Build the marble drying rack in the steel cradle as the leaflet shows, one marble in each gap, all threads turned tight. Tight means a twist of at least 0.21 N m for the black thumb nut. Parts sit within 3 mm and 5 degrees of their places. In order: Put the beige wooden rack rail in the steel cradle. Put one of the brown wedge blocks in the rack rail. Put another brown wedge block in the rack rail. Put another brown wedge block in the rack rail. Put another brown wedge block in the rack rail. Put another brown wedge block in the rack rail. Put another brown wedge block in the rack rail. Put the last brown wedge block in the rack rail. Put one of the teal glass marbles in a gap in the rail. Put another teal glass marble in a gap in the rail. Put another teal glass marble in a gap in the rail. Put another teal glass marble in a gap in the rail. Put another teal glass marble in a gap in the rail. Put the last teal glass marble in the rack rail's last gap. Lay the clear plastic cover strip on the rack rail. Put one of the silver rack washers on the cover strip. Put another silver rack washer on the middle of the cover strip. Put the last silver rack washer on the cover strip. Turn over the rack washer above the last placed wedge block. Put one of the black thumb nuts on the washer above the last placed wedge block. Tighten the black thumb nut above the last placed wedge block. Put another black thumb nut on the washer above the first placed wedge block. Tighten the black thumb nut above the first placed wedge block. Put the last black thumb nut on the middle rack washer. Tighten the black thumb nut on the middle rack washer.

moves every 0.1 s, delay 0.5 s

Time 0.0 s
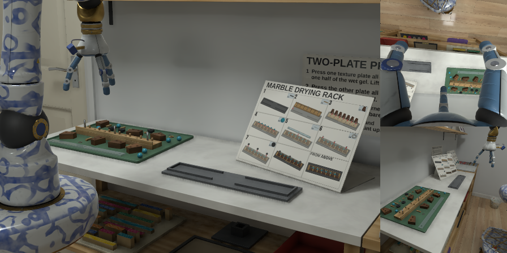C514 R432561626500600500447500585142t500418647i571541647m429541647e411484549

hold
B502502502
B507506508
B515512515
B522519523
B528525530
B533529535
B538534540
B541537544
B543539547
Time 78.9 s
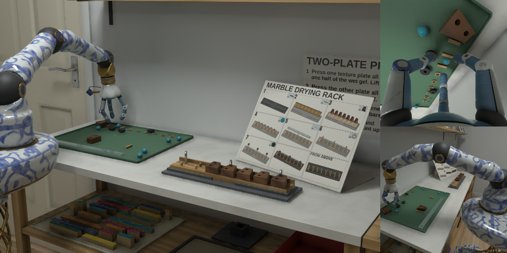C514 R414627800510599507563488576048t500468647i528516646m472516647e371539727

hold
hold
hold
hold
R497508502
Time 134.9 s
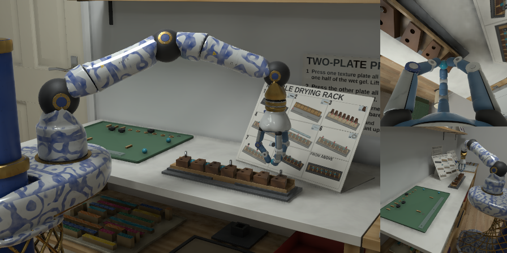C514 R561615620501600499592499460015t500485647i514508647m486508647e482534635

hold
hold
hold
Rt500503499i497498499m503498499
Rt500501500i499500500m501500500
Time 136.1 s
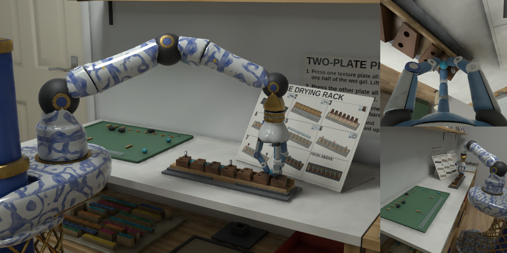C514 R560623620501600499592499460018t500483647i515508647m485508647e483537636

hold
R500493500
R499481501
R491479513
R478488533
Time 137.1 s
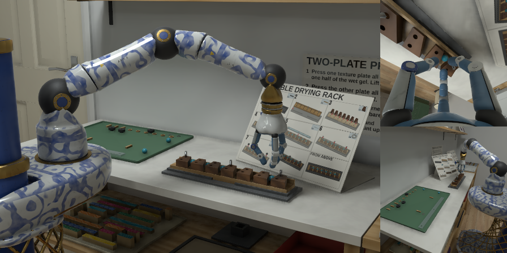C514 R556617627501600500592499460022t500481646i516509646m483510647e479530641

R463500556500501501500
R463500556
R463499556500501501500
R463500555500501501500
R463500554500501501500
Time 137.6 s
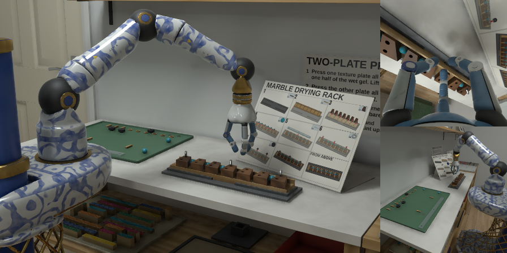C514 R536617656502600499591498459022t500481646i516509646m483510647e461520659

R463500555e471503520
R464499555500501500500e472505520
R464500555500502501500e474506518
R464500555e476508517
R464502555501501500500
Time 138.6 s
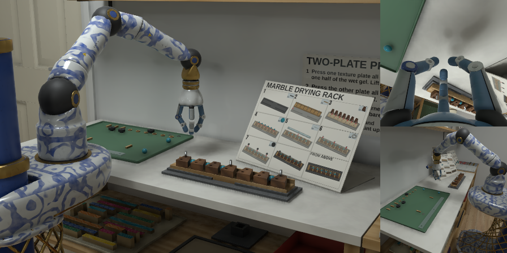C514 R496617716501600499589499455022t500481646i516509646m483510647e431521681

R488513518
R496505507
hold
hold
R500500500
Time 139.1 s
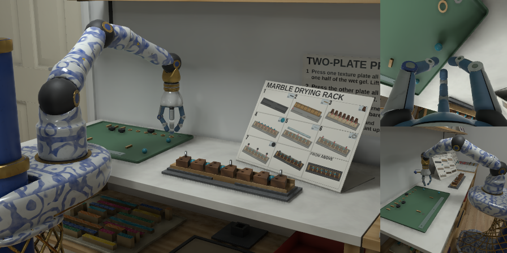C514 R479626741500600499589500454022t500481646i516509646m484510647e425532689

hold
hold
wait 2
R499508500
R499516500
R499518500
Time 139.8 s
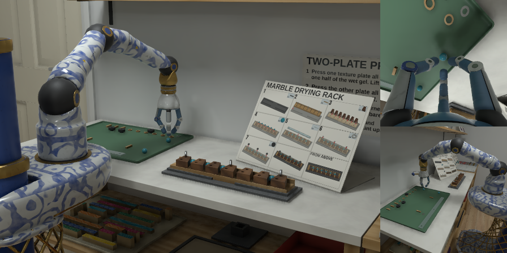C514 R478627743500600500589500454022t500481646i516509646m484510647e425534690

R500514500
R500508500
hold
hold
hold
Rt500504501i496498501m505497500
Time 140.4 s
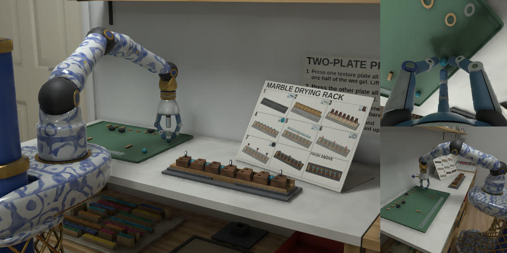C514 R478634743500600500589500454022t500481646i516509646m484510647e425537691

hold
Rt500505500i496498500
Rt500502499m502499499
Rt500505497i493496496m506496496
Rt500505497i493495496
R500494499
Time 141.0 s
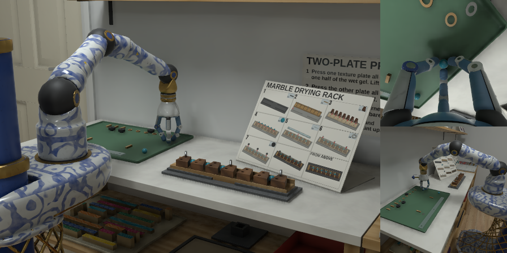C514 R478634743500600500589500454018t500483647i515509647m486508647e425537691

R500483499m506497497
R503470496e494486495
R507459489e495478491
R515462475
R525477458499499500500t500506497
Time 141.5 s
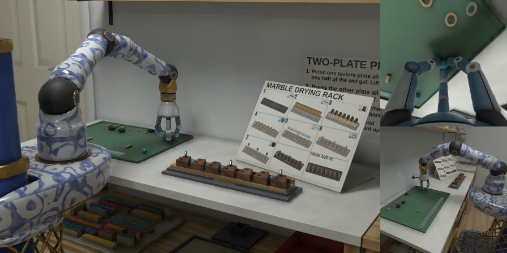C514 R478634743500600500589500454016t500484647i514508647m487507646e425537691

R531490449i493495496
R533497446499499500500t500506498
R533499445
R534499445499499500500
R533499446
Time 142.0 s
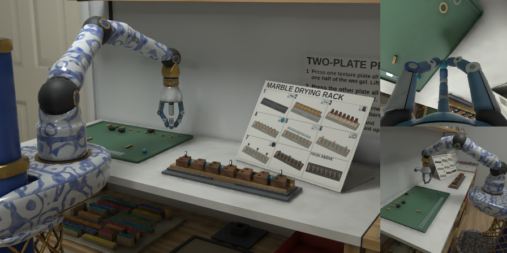C514 R484617732500600501589500454015t500484646i514508647m487507646e425525685

R533500446500499499500e521494485
R533499445500499499500
R533499445499499500500
R534499445499499500500
R534499445
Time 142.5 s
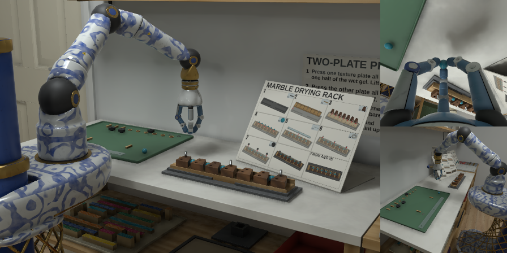C514 R502616703500600500590500456015t500484647i514508647m487507646e436516675

R533499446500499499500
R533499445500498499500
R534499445
R533500446e529511479
R533500447499499500500e528514478
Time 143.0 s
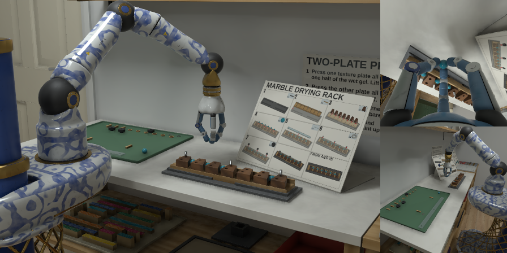C514 R523616670500600500590500457015t500484647i514508647m487507646e449515665

R532499448e528514475
R527499454500499499500e524512476
R520500466
R513500479
R506500491
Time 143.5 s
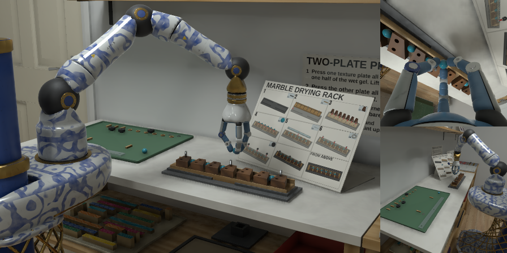C514 R539616643500600499591499459015t500484647i514508647m487507646e465519653

R501499498
hold
hold
R499510501
R499519501
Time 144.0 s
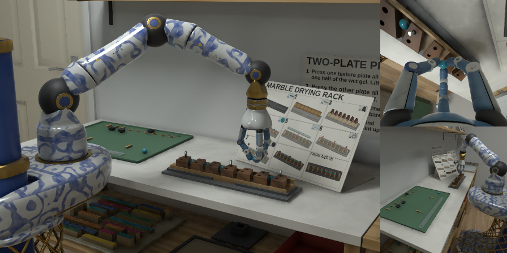C514 R549616627501600499592499460015t500484647i514508647m487507646e474524644

R499519501
R500514500
R500508500
hold
hold
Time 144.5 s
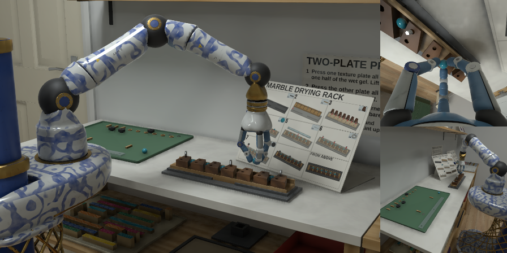C514 R548620628501600499592499460015t500484647i514508647m487507646e475526645

hold
Rt500503499i496497498m503498499
Rt500501500i499500500m501500500
Rt500499500i501500500m499501500
Rt500498500i502501500m499501500
Rt500497499m498501499
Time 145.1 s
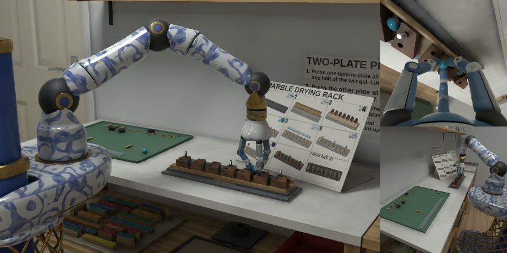C514 R548624628501600499592499460015t500484647i514508647m487507646e476527645

Ri502501500
Rt500499500m498501500
hold
hold
hold
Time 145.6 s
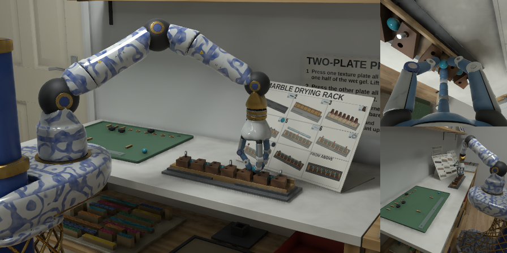C514 R548624628501600499592499460019t500481647i516509647m486508647e476527645

R500494500i500500499m499500500
R499483500
R490479508500499500500
R475485523500498500500
R463493535500498501500
R457497540500498501500e466478524
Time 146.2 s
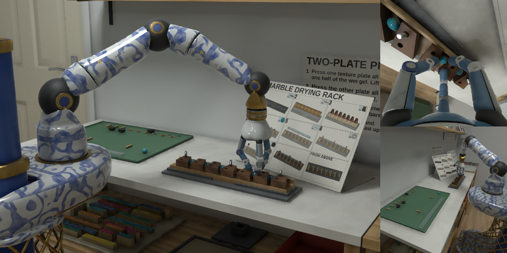C514 R548624628501600499592499460023t500480647i517510647m484509646e475527645

R454499542500497501500
R453500542500497501500
R453500542500497501500
R454500542500497501500
R454500542
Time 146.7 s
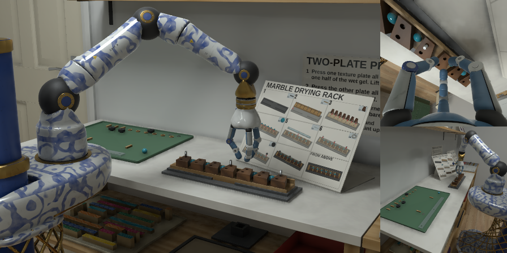C514 R537616638501600499593499463023t500480647i517510646m483509646e462515652

R454500542500498501500e465490514
R454500541500497501500
R455500541500497501500
R455500541500497501500
R454500541500497501500
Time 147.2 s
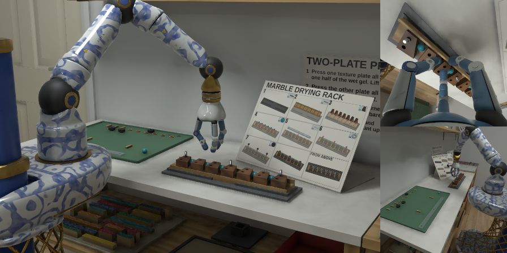C514 R509617663501600500595499468023t500480647i517510646m483509646e443506660

R454502541500497501500
R455506541
R456512540500498501500
R459518537500497500500e478513517
R466520531e482514517
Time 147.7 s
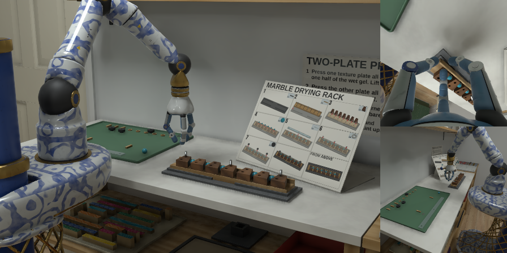C514 R484617686501600500596499473023t500480647i517510646m483509646e425502665

R475517522501499501500e489511513
R486511513501499501500e495507507
R494505505
hold
hold
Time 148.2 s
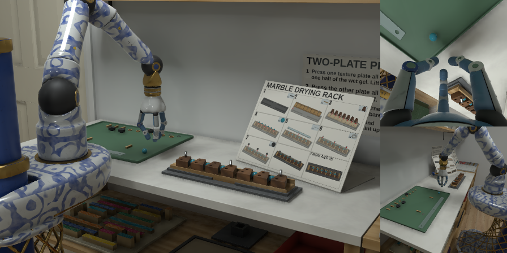C514 R462624706501600499597499477023t500480647i517510646m483509646e412506672

hold
hold
R502508499
R502516499
R502517500
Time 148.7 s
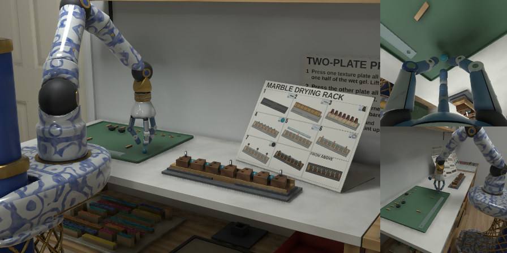C514 R458627710500600500598500478023t500480647i517510646m483509646e410508674

R500514500
R500508499
hold
R500500500
hold
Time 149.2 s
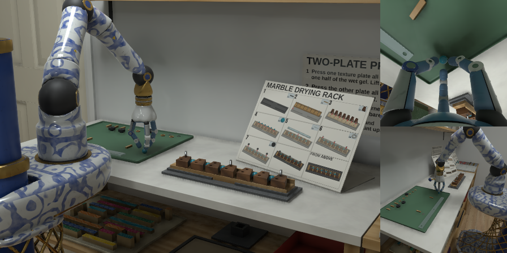C514 R458633710500600500598500478023t500480647i517510646m483509646e412511677

Rt500504499i498499500m502499500
Rt500506499i496498500m504498500
Rt500506500
Rt500504500i496498500m504498500
Rt500501499i498498499m502499499
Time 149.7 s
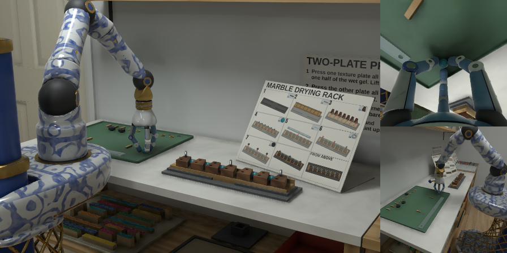C514 R458634710500600500598500478023t500480647i517510646m483509646e413512678

Rt500504497i494496496m506496496
R500499500t500505497i493495496m507496496
R500489500i493496497
R501476499i494497497m506497497
R507464493
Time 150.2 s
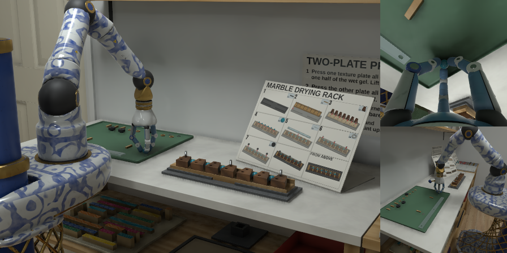C514 R458634710500600500598500478016t500485647i515509647m486508647e413512678

R516459485500499500500
R529470473500498500500
R541485462499497500500
R546495457499497500500
R547498455499497500500t500504498i495497497m505497497
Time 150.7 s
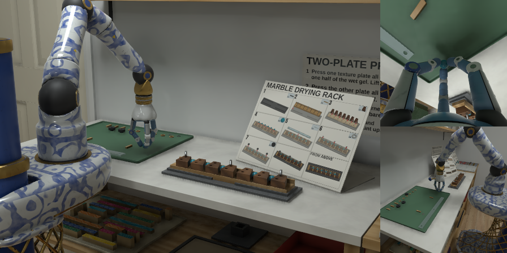C514 R460623708500600500598500478015t500485646i514508646m487507646e411507673

R547499456i496497498m504498498e529502494
R547499456500498499500t500503499e529504494
R546500456500497499500
R546499455500497500500
R547499456499497500500
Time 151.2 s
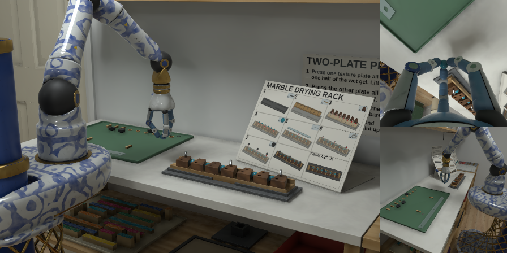C514 R480616689500600500598500483015t500485646i514508646m487507646e423501664

R547500456499497499500
R546500456500497499500t500504498
R546499456500497499500t500505498i494497498m505497498
R546499457500498499500
R543499459500498499500i494496497
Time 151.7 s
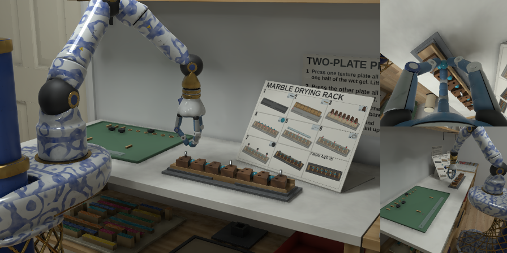C514 R508616662500600499599500488016t500485646i514508646m487508646e441504659

R534500467500498499500
R523500477
R512499489500499499500
R504500497
R500500500500500499500
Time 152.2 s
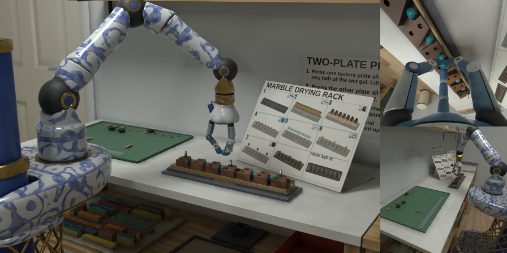C514 R532616639500600499600500493015t500485646i514508646m486508646e461512650

hold
R500501501
R500509501
R499517501e505509506
R499518501
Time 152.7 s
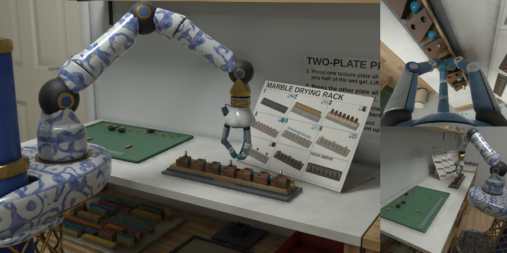C514 R537616635501600499600499495015t500485646i514508646m486508646e466515646

R500515501
R500508499
hold
hold
hold
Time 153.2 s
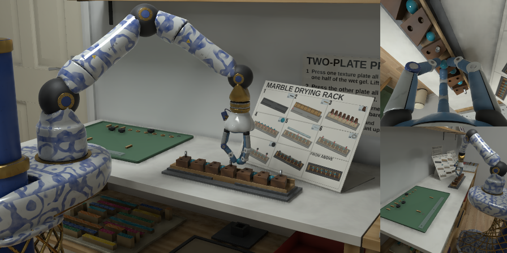C514 R537622635501600499600499495015t500485646i514508646m486508646e467518648

Rt500504498i496497498m504497498
Rt500501499i499499499m501499499
R500500501t500499500i501500500m499500500
Rt500499500i501501500m499501500
R500500500t500498500i502501500m498501500
Rt500498500
Rt500498500m499501500
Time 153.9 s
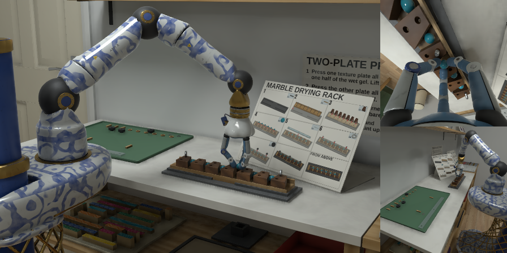C514 R537624635501600499600499494016t500485646i514508646m486508646e468519648

Rt500498500m499501500
hold
hold
R500499500
R500494500
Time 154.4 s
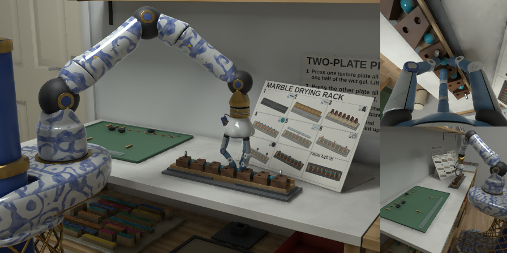C514 R537624635501600499600499495020t500483646i516509646m484509646e468519648

R500488500
R500485500
R500486500
R500491500
hold
hold
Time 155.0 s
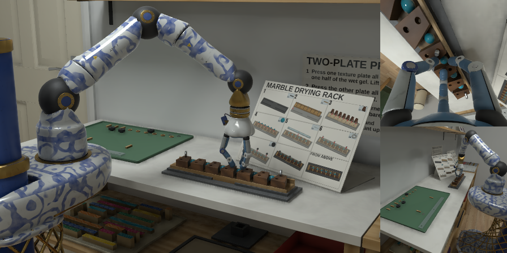C514 R537622635501600499600499495022t500481646i517510646m484509646e467518648

hold
R493500511
R486500525499499500500
R479499540499497500500
R474499549499496501500
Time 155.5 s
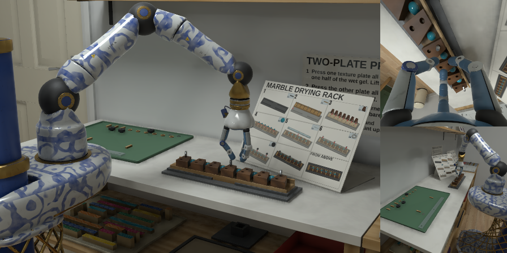C514 R537618635501600499600499494022t500481646i517510646m484509646e466516648

R470499553499496501500
R470499555499496501500
R470499554498496501500
R470500555499496501500e475502524
R469500556499496501500
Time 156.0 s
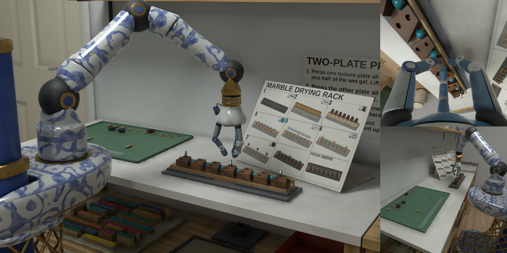C514 R527617654501600498600499499022t500481646i517510646m483509646e458513655

R470499555499496502500
R471499554499495502500
R471499554499495501500
R470500555499496501500
R470500555500496501500
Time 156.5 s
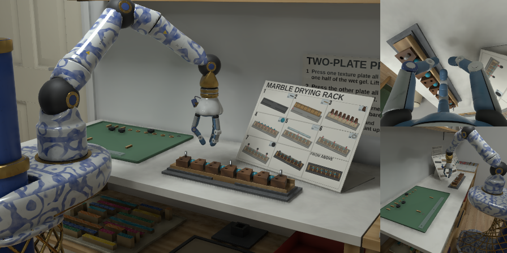C514 R510617684500600495600501506022t500481646i517510646m483509646e444513667

R470503555500496501500
R471507553500496501500
R473514551500496501500
R475519546500497501500e493531521
R480519536500498501500
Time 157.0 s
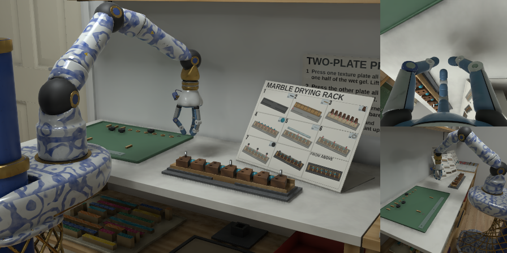C514 R494617714498600493599502514022t500481646i517510646m483509646e434518677

R487514525500498500500
R494507512
hold
hold
hold
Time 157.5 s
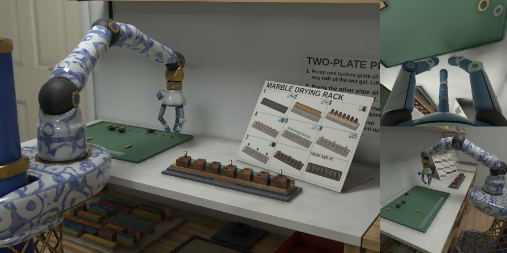C514 R481624736497600491598504520022t500481646i517510646m483509646e430532687

R501500500
hold
Rt500495502i504502502m496503502
Rt500473505i524514505m476514505
Rt500439499i550529500m450529500
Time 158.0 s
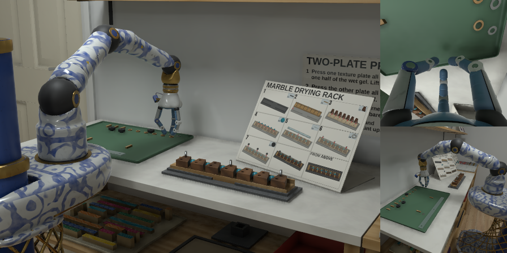C514 R479626739498600491598504521022t500481646i517510646m483509646e430534689

Rt500426486i564537488m436537488
Rt500439479i558534478m442534478
Rt500464479i537522478m463521478
Ri518510486m482510486
Rt500494494
Rt500494494
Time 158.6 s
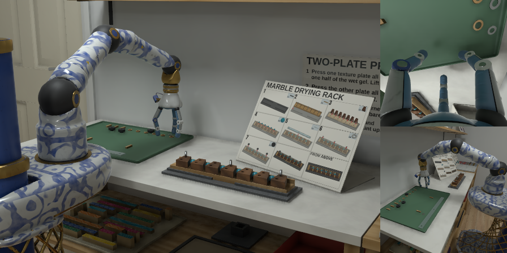C514 R479626739498600491598504521142t500415644i569540647m431540647e430535689

hold
R500501500
R499510500
R498520501
R498524501
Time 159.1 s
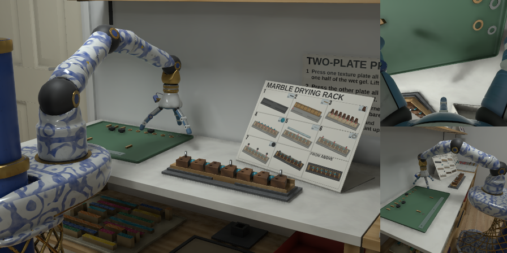C514 R480626739498600492598504521142t500391628i595555629m405555629e430534689

R498523501
R499519500
R499513500
R500507500
R500504499
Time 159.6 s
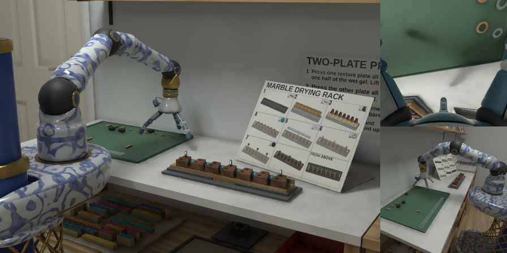C514 R479633740498600491598504521142t500391627i596555629m405555629e430538690

R499503496i499500501
R497502493
R496501491
R495500489i496499503
R495501489i495498504
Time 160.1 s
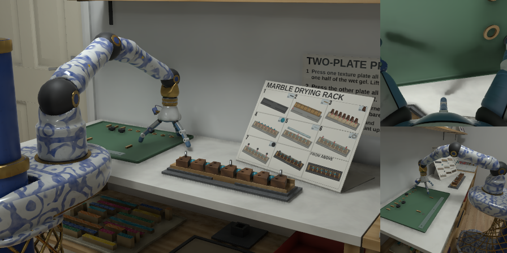C514 R479639740498600493598503521142t500391627i597555628m405555629e431540691

R496501490i495498504
R496501490
R496501489i496497504
R496501489
R496501490
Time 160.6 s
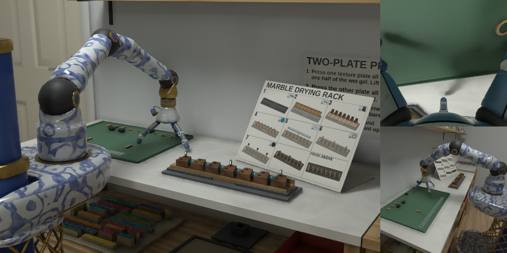C514 R477639735498600493598503521142t500391627i597557627m405555629e429536690

R497498493
R498493496i496497504
R499485499
R500479500i499499501
R500485500i502501498
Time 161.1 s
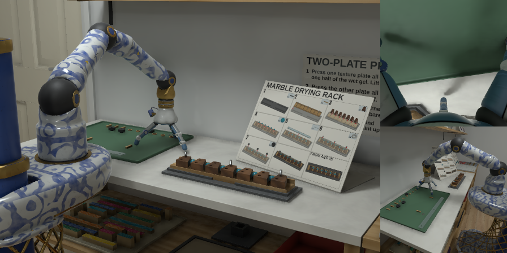C514 R475639731498600493598503521142t500391627i596556628m405555629e427532688

R500494500
hold
hold
R503500507500494500500i501501499
R506500516500488500500
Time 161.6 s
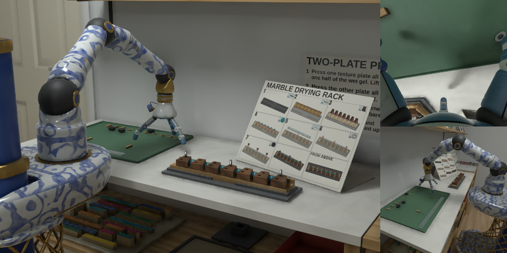C514 R475632730498600492598504521142t500391627i594554630m405555629e426528687

R508500524500483500500
R509500527501481500500
R509500524501483500500
R507500517501488500500
R503500509501494500500
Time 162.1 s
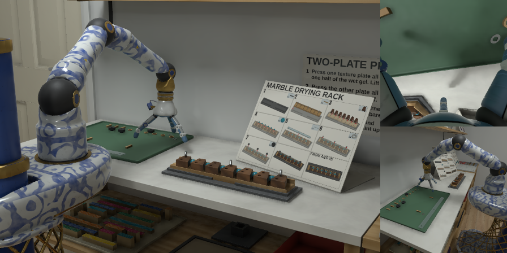C514 R476632735499600491595504532142t500391627i595555629m405555629e427531687

R500500503500498500500
R500500500
hold
hold
hold
